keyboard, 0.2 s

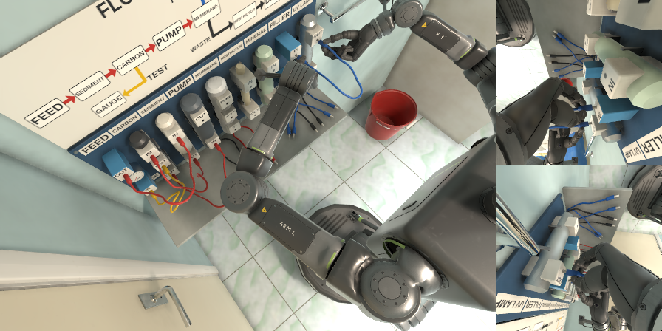R 173 671 663, -100 -6 -1, -5 99 -15, 6, tips 16 35 124, 24 57 126, 8 56 126, -10 43 56, -22 42 51. L 96 672 604, 25 17 95, -3 -98 18, 6, tips 15 -36 124, 23 -57 126, 7 -56 126, -10 -43 56, -22 -42 51. Base. Camera 972, -10 92 37, 99 11 0

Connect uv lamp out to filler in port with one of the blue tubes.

R> a2 r1 w3 x6 L> a2 r1 w3 x6
